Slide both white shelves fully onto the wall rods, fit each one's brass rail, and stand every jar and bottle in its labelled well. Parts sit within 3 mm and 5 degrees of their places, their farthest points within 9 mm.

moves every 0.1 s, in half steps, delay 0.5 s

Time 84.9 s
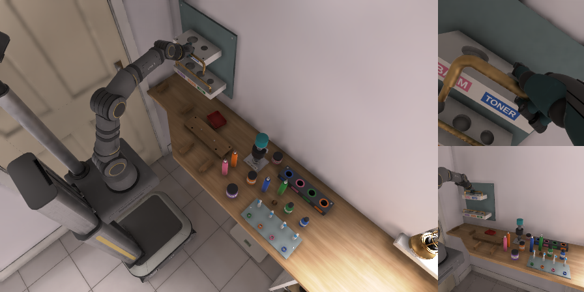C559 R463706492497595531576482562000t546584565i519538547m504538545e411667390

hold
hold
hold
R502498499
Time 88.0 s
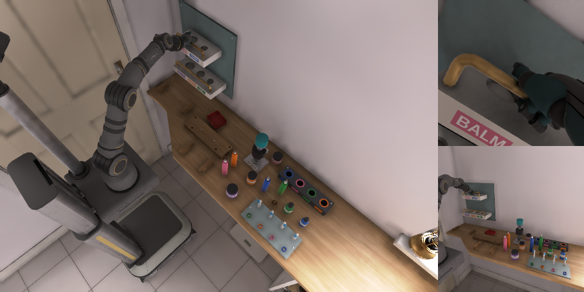C559 R462712514506592538575470560000t546584565i519538547m504538545e414676406

R502498499t507497501i500509523m500510529
Rt506497501i500510521m500511524
Rt504498501i501509513
Rt503499501i501505506m499504504
Rt503499500i500501501
Rt502499500
R503500498t501499500
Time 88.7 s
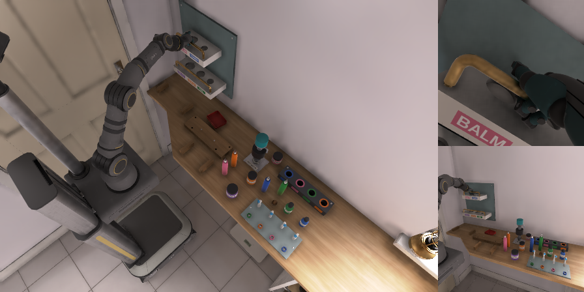C559 R462711514506592539575470560000t549583566i518540559m505539561e414676405

Rt502498500
R503500498t501499500
Rt499500500
hold
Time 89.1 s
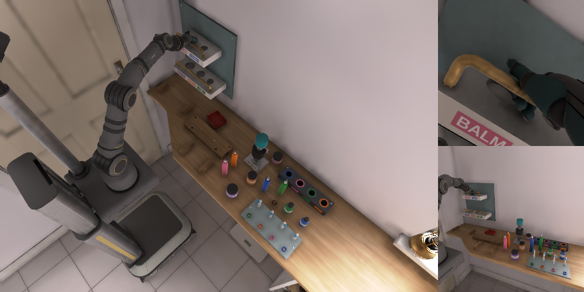C559 R462711514506592538575470560000t555580567i519548572m504548574e414676406

hold
R500494497t499500501i500503505m500504506
R500490497
R506482498
R512474499
R514464499t500501500
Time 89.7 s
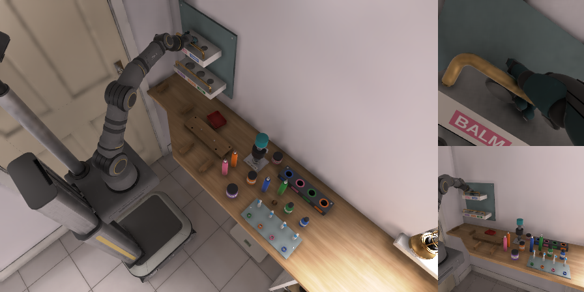C559 R463712514506592538575470560000t555580567i519548571m504548574e414676405

R512454493
R505440484
R496430468
R472436448
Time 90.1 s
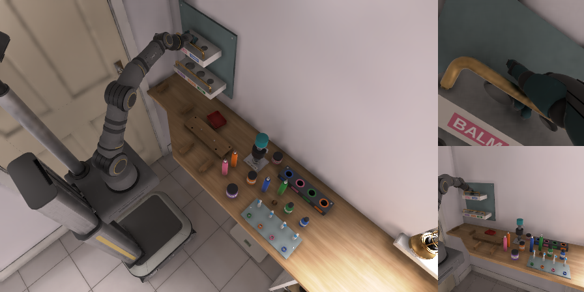C559 R463710514506592538575470560000t554580568i519551576m504552580e414676405

R452452434t501499500
R444470437
R455484449t500500499
R473494470
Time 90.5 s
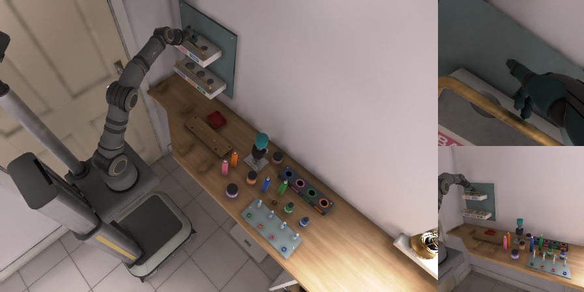C559 R465702513506592538575470560000t554580568i519551576m504552580e415676405

hold
R498498497
hold
hold
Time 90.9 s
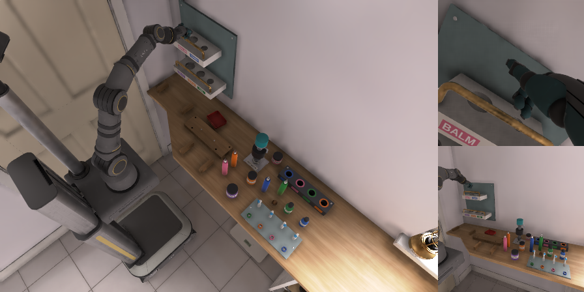C559 R457694503507592539575470559000t555580567i519551576m504552580e410669396

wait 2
Rt506492505i500501508m500501502
Rt510468521i499511523m500507512
Rt496442534i499528527m500521521
Rt464426532i499533517m500531520
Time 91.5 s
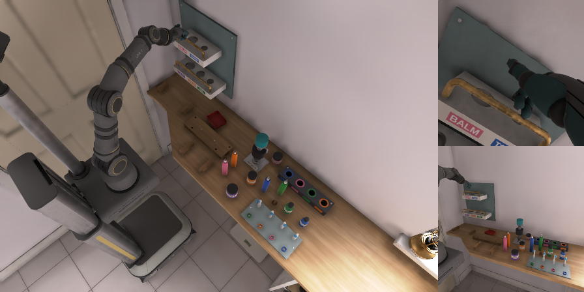C559 R454694501506592538575470560000t554580567i519551576m504552580e407667392

Rt451439518i500526504m500529511
Rt465463504i500512499m500517504
Rt484482497m500508501
Rt491492498
R504500495t494503500i500498501m500497500
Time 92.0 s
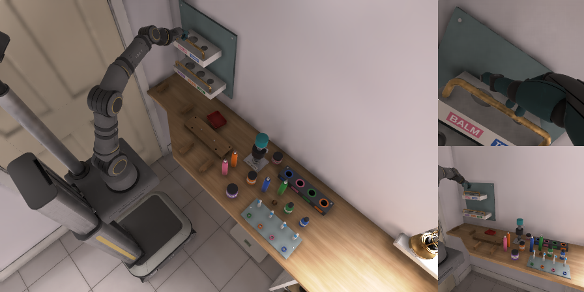C559 R454694501506592538575470560015t560541593i518571604m504565598e407667392

R515502474503506500500i500495501m500495500
R531504448508512501500
R548506413513520501500t500500501i500498500m499500500
R561510391517526500500t500507502i500495501m500497500
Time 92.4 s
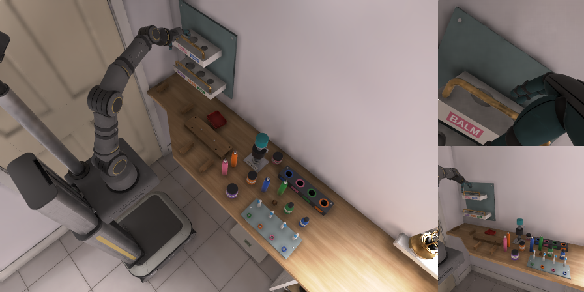C559 R454694501506592538575470560081t518492604i518589604m504589605e407667392

R566512377518528501500t500499500i500498500m500498500
R568514373520530500500t500502501i500496501
R570516372518530501500t500510501i499492501m500496500
R571520374518530501500t500499500i499500500m500499500
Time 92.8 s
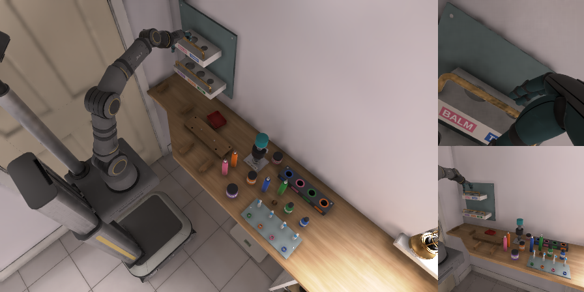C559 R457694496508591540577469556077t513495604i518584605m504585605e406666389

R571526376517528503500t500505501i500497500m500497500
R569530378517528503500t500494498i500506499m500501500
R567534379517528503500
R567536379517528503500m500502500
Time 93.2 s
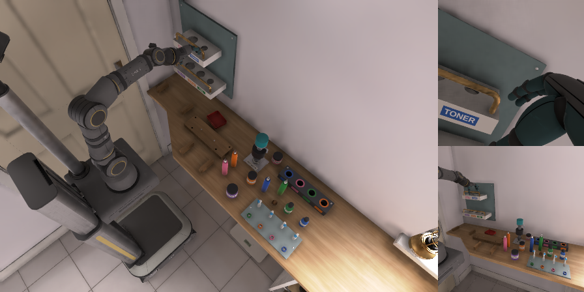C559 R468696476515586549585464539072t513497606i518580606m504583605e399662377

R567542382517528503500
R567546382515528504500
R565550383515526504500t500499500
R565554386514526505500
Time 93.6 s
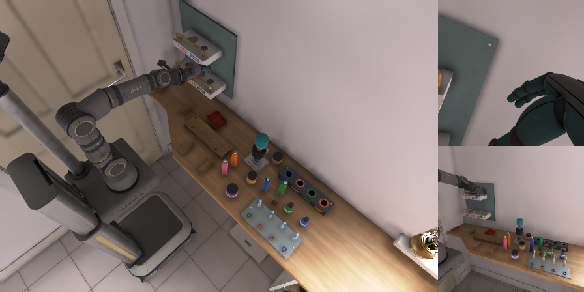C559 R480700455523581554590461520068t513500606i517580606m504581605e392662368

R565558386514524505500
R564562388514524505500
R562566388514524505500
R560570389514524505500
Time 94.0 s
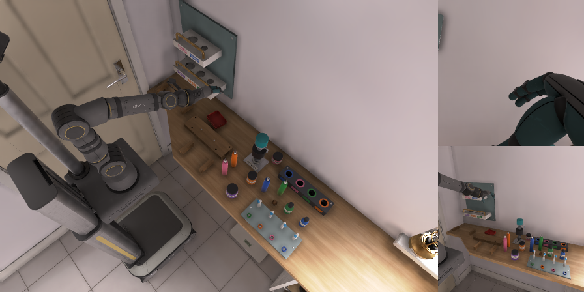C559 R491707435530576558592462501074t513497604i517583606m504583605e388662367

R556576390514526505500
R548582393515528504500
R540588396516530505500
R532594398519530506500
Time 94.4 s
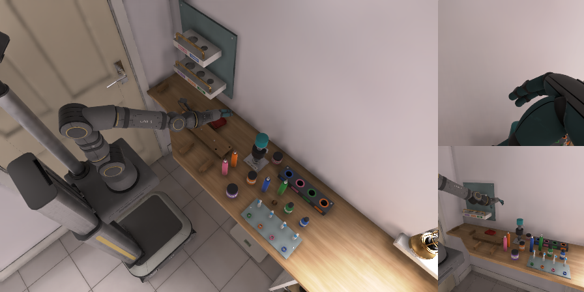C559 R502717416537571560592465485074t513496605i517583606m504583605e392662368

R522600402519532506500
R510606406522534506500
R499612411524536505500e590534501
R490616418524536505500
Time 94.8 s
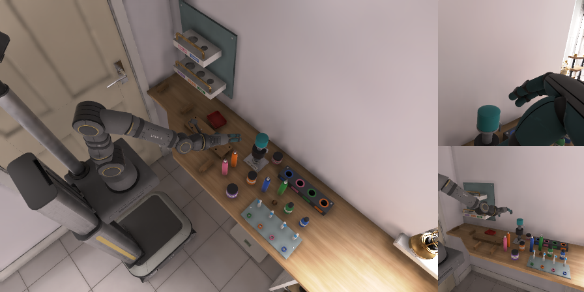C559 R511730397544567560590470469074t513496605i517583606m504583605e402662370

R482618424524536505500
R474620430524536505500
R464622437526536505500
R459618444524536505500
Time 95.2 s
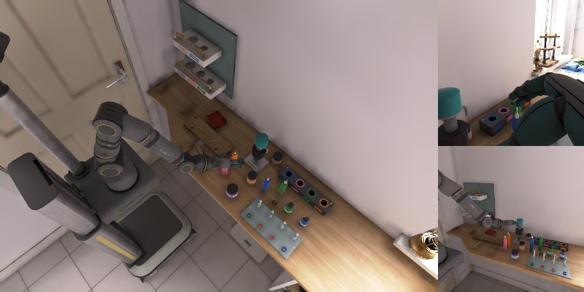C559 R514747380552562559583478449074t513496605i517583606m504583605e416665372

R463600453521532505500
R470576465515524504500
R483544480510514503500
R491520492
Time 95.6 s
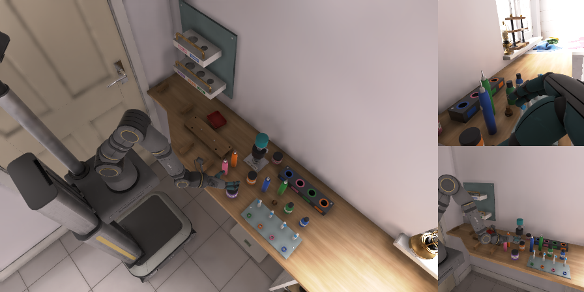C559 R511766367563555555571489430074t513496605i517583606m504583605e432673372

hold
hold
hold
hold
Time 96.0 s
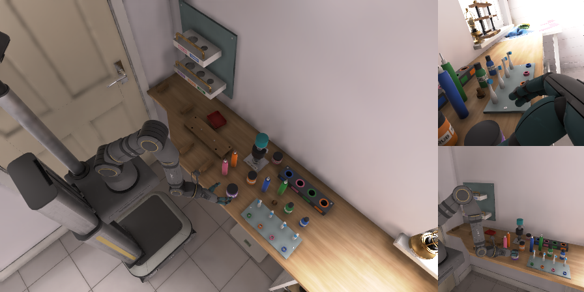C559 R505783359571550550558499418074t513496605i517583606m504583605e445685370

hold
R502500503
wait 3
R498498501
hold
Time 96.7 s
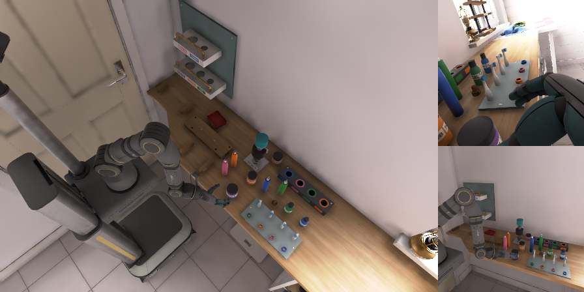C559 R505784359571550549557500418074t513496605i517583606m504583605e446687369

R501500502
R514510509
R529520519
R540528528
R545532531t500503500i500498500m500497500
R541528529t500508500i500493500m500492500
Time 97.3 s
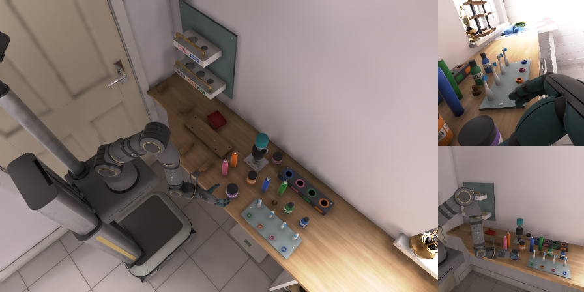C559 R504784359571550549557500418074t513496605i517583606m504583605e446687369

R536524526t500512500i500489500m500488500
R523516515t500511500i500490500m500488500
R513508508t500511500i500490500m500488500
R505502504t500501500i500490500m500489500
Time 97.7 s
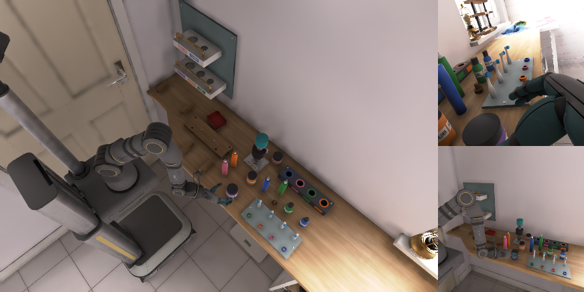C559 R508787361571550549557500418074t513496605i517583606m504583605e448689371

Rt499501500i500501500m500499500
Rt500510500i500500499m500499499
Rt500518498i500497499m500498498
Rt500518498i500492499m500496499
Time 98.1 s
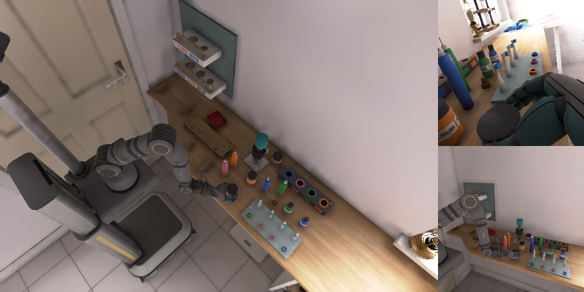C559 R515791366571550549557500418053t513507605i517572606m504571605e451694373

Rt500517498i500489499m500492499
Rm500490499
R499500498
hold
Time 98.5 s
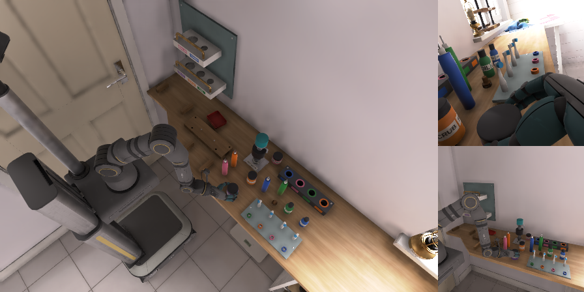C559 R515791366571550549557500418049t513507605i517568606m504568606e451694373

hold
R501476502
R506450508
R521418525500496497500
R534402542500490497500
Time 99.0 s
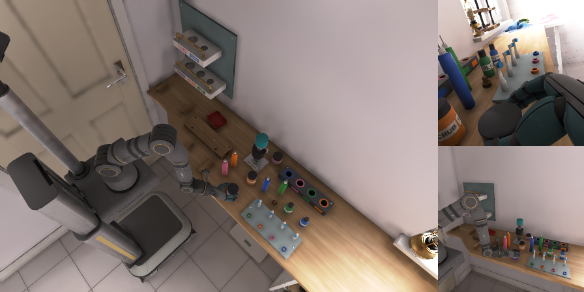C559 R515791366571550549557500418046t513509605i518568605m503569606e451694373

R547392560503486498500
R551388569503484498500
R552386574503484498500
R547386575503482498500
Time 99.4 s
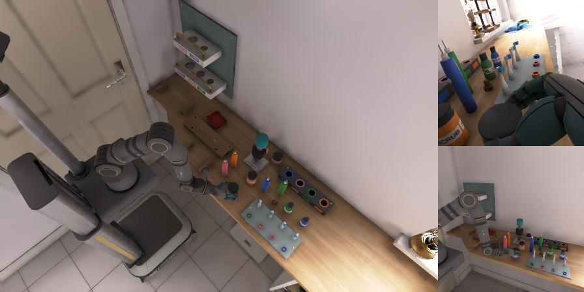C559 R515787366571550549557500418046t513509605i517568605m503569606e449692373

R536390583503482498500
R522396591505482496500
R496408602505482494500
R472420607504482492500
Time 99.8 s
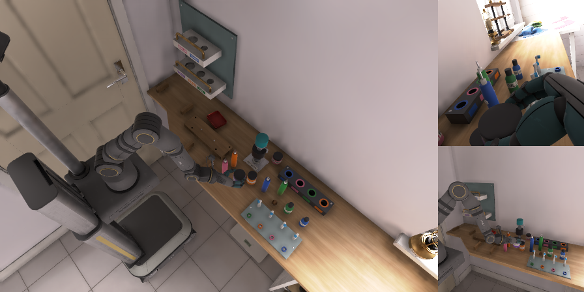C559 R523769376568549555563501422046t513509605i517568605m503569606e440680374

R446438612506482491500
R429454609506484491500
R414470605506484491500
R407480603506486491500
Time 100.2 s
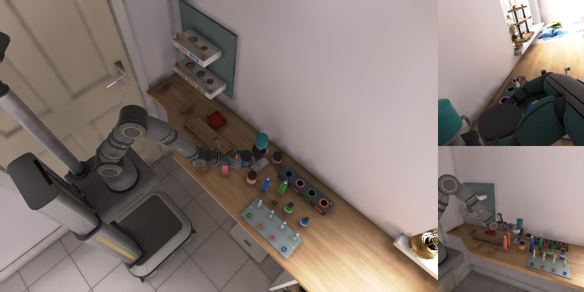C559 R528751391563546563570501429046t513509605i517568605m503569606e430673376

R403486601504486492500
R401488602504488492500t502518497
R401488602505488489500
R402488604505488489500
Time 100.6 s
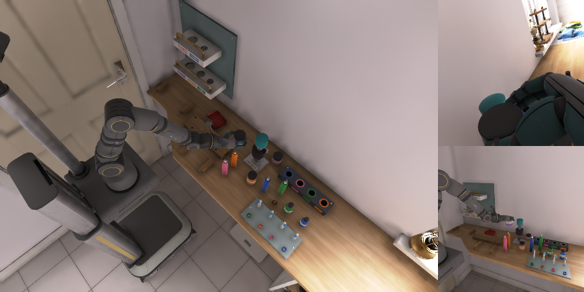C559 R519740410558541570577499436046t513509605i517568605m503569606e421668378

R405488604506486491500
R406488606504486492500
R408486607504486492500
R410488611504486492500
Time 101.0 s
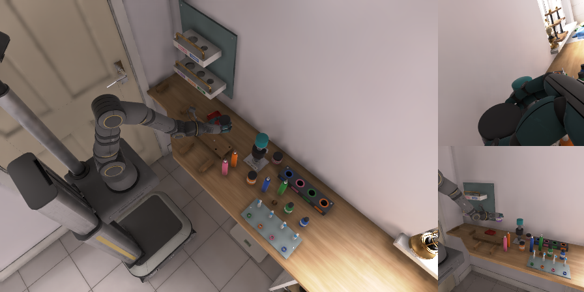C559 R503738427555537575582497442046t513509605i517568605m503569606e413665379

R413488611504486492500
R416488611506486491500
R416488611506488491500
R417488613506488491500
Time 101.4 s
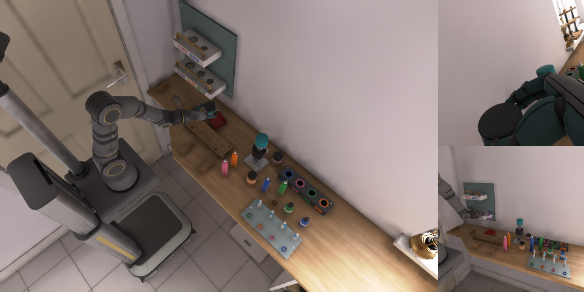C559 R486736445551532580585493448046t513509605i517568605m503568606e409664382

R418488615504488492500
R420488618503486490500
R422490617503486490500
R422490617504486492500
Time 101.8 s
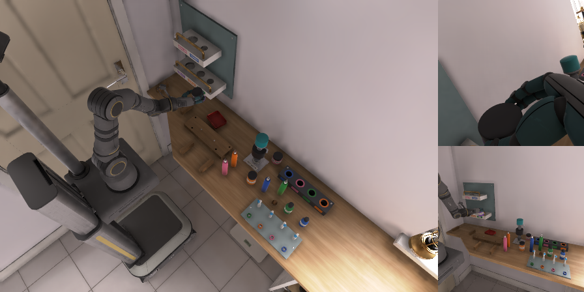C559 R471734464546527585589490455046t513509605i517568605m503568606e408666388

R423490616504486492500
R426488612504486492500
R438490595502488493500
R453492571504492495500
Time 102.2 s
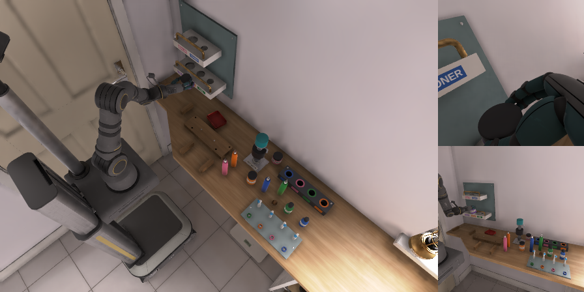C559 R457732484541523588591486461046t513509605i517568605m503568606e410670398

R472494540
R487496517
hold
R502498499500498500500
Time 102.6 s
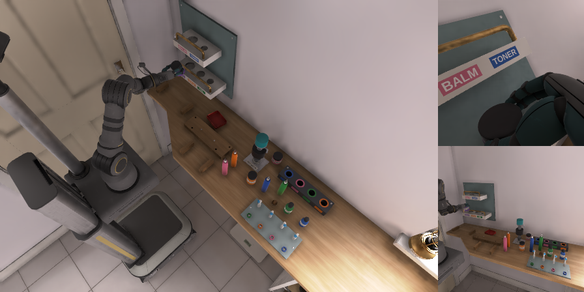C559 R444730504535520591593483468046t513509605i517568605m503568606e410677409

hold
R503498498
R506498501
R521498515
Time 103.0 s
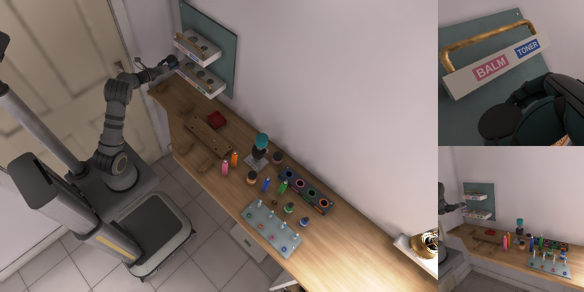C559 R439729512534518592593481470046t513509605i517568605m503568606e408681414

R536498533
R557498550
R568498562
R573498566499500498500
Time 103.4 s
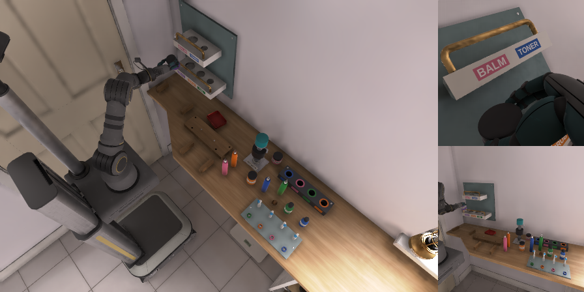C559 R439729512533518593594481470046t513509605i517568605m503568606e408681414

R571498567
R560506555492498506500
R545518541485498516500
R528528524476500525500
